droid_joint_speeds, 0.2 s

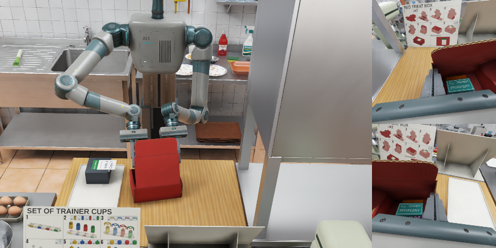R joints 73 29 -109 111 9 -73 103, 681 -80 168, 79 9 -60, 10 -100 -3, 2. L joints 13 1 -29 114 -26 -83 38, 650 117 171, 78 17 -60, 23 -97 3, 2. Torso joints 927. Base. Camera 2089 95 1264, -85 3 -53, 2 100 3

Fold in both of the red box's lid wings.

[-0.38, 0.03, -0.19, -0.05, -1.19, -0.16, 0.37, 1.00, -0.40, 0.15, -0.21, -0.11, -0.74, 0.86, 0.57, 1.00, -0.003, 0.000, 0.000, 0.00]
